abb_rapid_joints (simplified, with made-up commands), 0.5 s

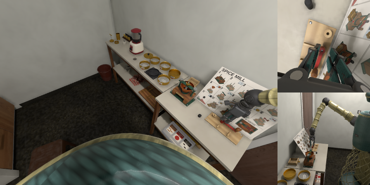R joints 129 36 13 109 -64 -37 -26, 679 -364 64, 0 1 -100, 90 -44 0, 31. Torso joints 736. Camera 120 33 730, 58 28 -77, 44 -90 0
MoveAbsJ [128.8,36.4,13.3,109.1,-64.4,-36.6,-26.1], v10, fine, tool0;
g_MoveTo 31.4;
Set_torso [736.0];

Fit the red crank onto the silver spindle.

MoveAbsJ [128.1,36.1,13.2,108.9,-64.3,-35.8,-25.4], v10, fine, tool0;
